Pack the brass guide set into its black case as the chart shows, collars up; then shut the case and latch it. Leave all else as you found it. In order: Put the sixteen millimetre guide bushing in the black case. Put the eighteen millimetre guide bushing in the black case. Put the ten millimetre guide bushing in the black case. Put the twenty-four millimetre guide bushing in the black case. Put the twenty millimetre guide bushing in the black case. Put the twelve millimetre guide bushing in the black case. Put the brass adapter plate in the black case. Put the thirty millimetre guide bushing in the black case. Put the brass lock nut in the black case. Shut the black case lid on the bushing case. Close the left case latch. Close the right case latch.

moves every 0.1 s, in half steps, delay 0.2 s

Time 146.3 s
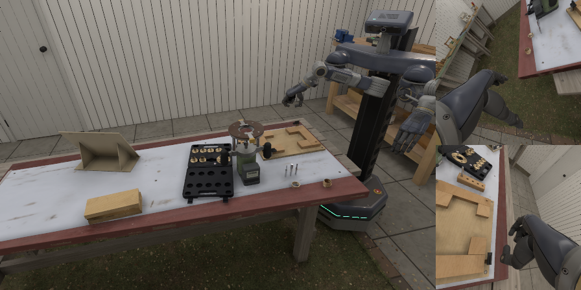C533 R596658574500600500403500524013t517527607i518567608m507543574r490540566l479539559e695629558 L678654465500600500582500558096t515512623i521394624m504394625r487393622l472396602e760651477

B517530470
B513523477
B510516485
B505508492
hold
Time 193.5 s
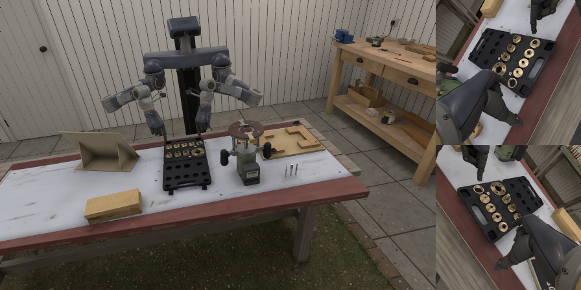C533 R418674541497598517557516419065t515492624i515601625m507543574r490540566l478539560e341647591 L474673550501597525529476593064t515508624i515403626m506456574r490459566l479460559e546649594

R502510383499526479500e538510466 L538510389485472521500
R503508386496528479500e541508466 L537512394485470521500
R504510397498526480500 L530512406486472520500
R504514416498522483500 L523516424489478517500
R508520442499514489500 L513520446491486511500
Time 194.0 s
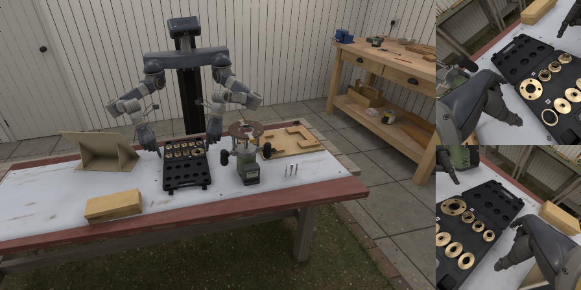C533 R419676509521597516537507408065t515492624i515601625m507543574r490540566l478539560e351649582 L484676519476597511507490599064t515508624i515403626m506456574r490459566l479460559e545655595

R511524468 L501524467
R509520486497502500500 L496522486
R505510497497502500500
L499500502
L499498502
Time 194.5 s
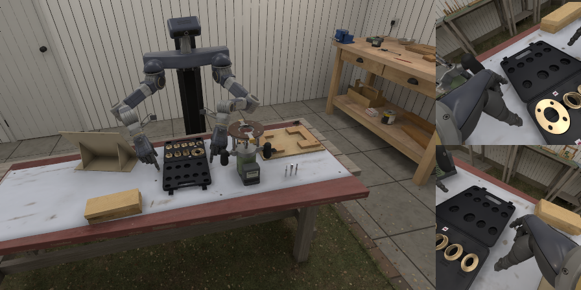C533 R422682494530594513528504404065t515492624i515601625m507543574r490540566l478539560e358652578 L486682505467595503496496600064t515508624i515403626m506456574r490459566l479460559e541658594

hold
R500508503 L500508500
R500526503 L500524497e499504502
R500534503 L500532497
R500532503 L501530498
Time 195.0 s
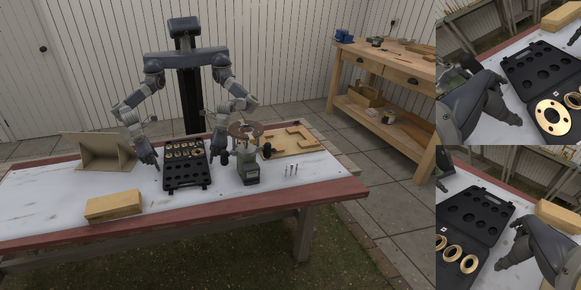C533 R422683494530594512527504404065t515492624i515601625m507543574r490540566l478539560e358653578 L486683505468595502496496600064t515508624i515403626m506456574r490459566l479460559e541659594

R503522503 L499522502
R510512503 L492510501
R516504505e505496494 L484504500
R521500506 L480500499
R517490504 L483492499i500496499
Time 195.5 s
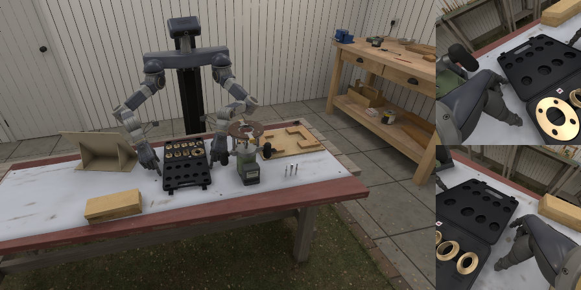C533 R423690494530594512527504404065t515492624i515601625m507544574r490540566l478539560e359657579 L485690504467595502496496600064t515508624i515403626m506456574r490459566l479460559e540661595

R513480503 L487482500i501495498
R507466504 L493468502i503494498
R505450509500496500500i504501501 L495452506500502500500i504495499
R503438518i505500501 L493438518502502501500i505494499
R499428530502496501500i506499501 L492428532503502500500e511464493
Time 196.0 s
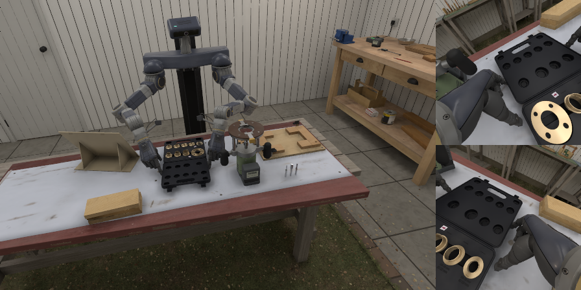C533 R425688494530595512526504403065t515492624i512601624m507544574r490540566l478539560e359655578 L483687503468595502495496600064t515508624i512401625m506456574r490459566l479460559e539659593

R495426547 L492428548i506496499e518466500
R493432566502496501500i506498501 L489434564503504500500
R491450581e463486524 L487450580i505499500
R489470589504496501500i505498501e458496533 L484470590503504500500i504499500
R489494592e461510538 L482494591
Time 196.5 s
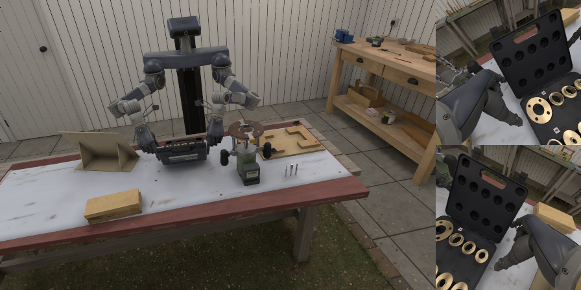C533 R423671504528595513526505404066t515492624i514602624m507544574r490540566l478539560e354648579 L482671512469595504495494600066t515508624i515397625m506456574r490459566l479460559e543652593

R490516588504496501500i504498501e467524540 L482516586506504499500i504499499
R495522566i503498501e476522532 L485522565i504499499
R501514534i503498501 Li504498499
Ri503498501 L494502508i504496498
Ri503498501 Li503494497
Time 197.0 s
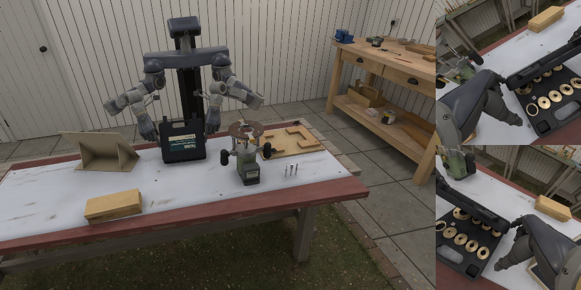C533 R419670525527595515527508404065t515492624i516600625m507543574r490540566l478539560e343650590 L479669534470595506495492600064t515508624i515400626m506456574r490459566l479460559e549656599

R505498504i503498501 Li504492497
L495498503i504491496
R505498504500498500500 Li504490496
Li504491496
Ri502500500 Li504491496
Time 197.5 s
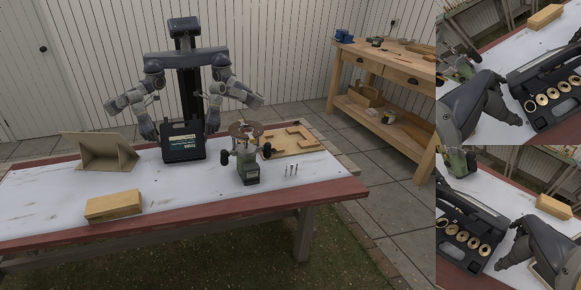C533 R419670526527595516527508404064t515492624i516598626m507544574r490540566l478539560e343651590 L479670534470595507495491599065t515508624i515399625m506456574r490459566l479460559e549657599

hold
Ri502501500 Li504493497
Ri502501500 Li504494497
R502514517 L495512516i504495497
R499534536502496501500 L491532534500502500500
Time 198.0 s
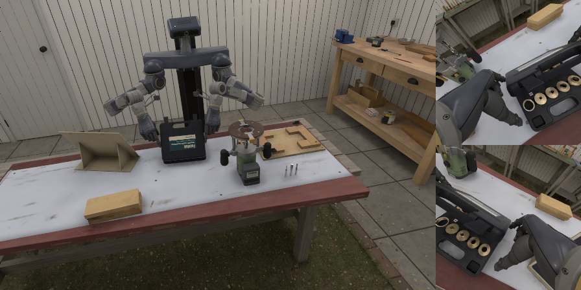C533 R419670526527595515526508404064t515492624i515598626m507544574r490540566l478539560e343651590 L479670534470595507495491599068t515508624i515394624m506456574r490459566l479460559e549657599

R498542540 L490542538
R500540531 L490538531i503496498
R502532520i503501500 L492532519
R501524514502498501500 L494524513500504500500e502510510
R504518511 L495516509i504497498
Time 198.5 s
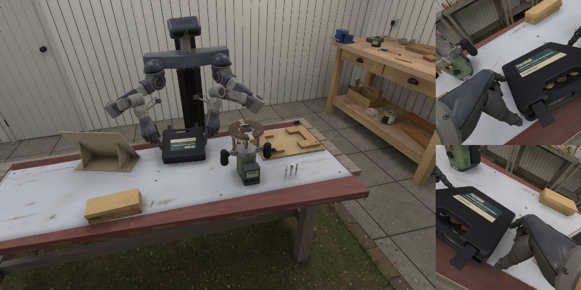C533 R418679532526595516527509404064t515492624i515599626m507544574r490540566l478539560e341658597 L478679541470595507495491599068t515508624i515393623m506456574r490459566l479460559e549664605

R504512508 L495510506i504497498
R503508505 L495506506500502500500i504498498
R503508505 L495506506
R503506505i503499500 L496506505i504499499
R505506504 L497504503i504500500
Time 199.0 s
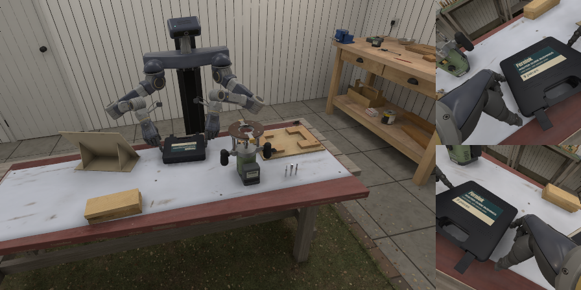C533 R418683534525595517527510404065t515492624i515600625m507543574r490540566l478539560e341660598 L477683542471595508494490599068t515508624i515393623m506456574r490459566l479460559e550665606

R505506504e500498500 L496504502i504502502
R503508505i502498501 L496506502i504503502
R492506504i502497501 L508506506i504504503
R476504498i502496502 L524504509502504501500i504505503
R474498497 L525500507i502506503
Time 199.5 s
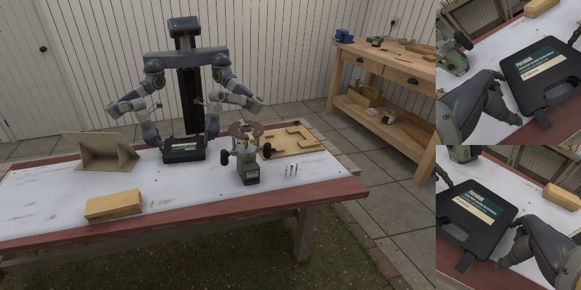C533 R418685534525595516527509404064t515492624i516599625m507544574r490540566l478539560e340660599 L478684543471595507494491599068t515508624i516393622m506456574r490459566l479460559e550666607

Ri498503499 L515498504i498504501
Ri498504499 Li496502500
R499498502
Ri499504499
hold
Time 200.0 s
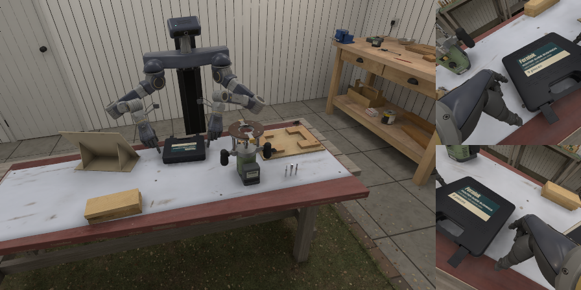C533 R414685534525595517528510404063t515492624i516597626m507544574r490540566l478539560e339661601 L481685544470595509496490599065t515508624i517399625m506456574r490459566l479460559e552667610

hold
L503500503
R502500501
hold
hold
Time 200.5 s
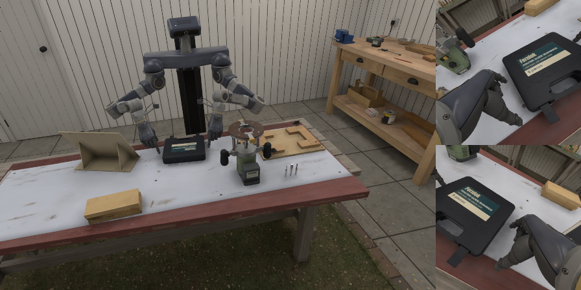C533 R414685533525595517528510404065t515492624i515601625m507544574r490540566l478539560e339661601 L482685544470595509496490599065t515508624i515399625m506456574r490459566l479460559e552667610

R502476501 L501468506
R503452500 L498442512498502499500e505464478
R513444493502496501500 L494446521495516493500
R525448485503490505500e516450449 L491466526493530487500
R535456477504484508500 L492482522490538481500
R537466473504478511500 L495492519488544480500
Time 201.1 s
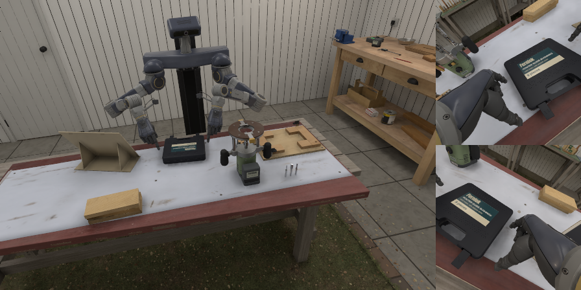C533 R415677533525595518529510405065t515492624i515601625m507543574r490540566l478539560e340656597 L481676546473596508501492600065t515508624i515399625m506456574r490459566l479460559e553662607

R540478473506472515500 L494494521486546479500
R541488474506468518500 L492494522486544479500e510480500
R547494471505466519500 L492496522488544480500
R551496466505466519500 L493498525488546480500
R555498465506466518500 L493500525488546480500
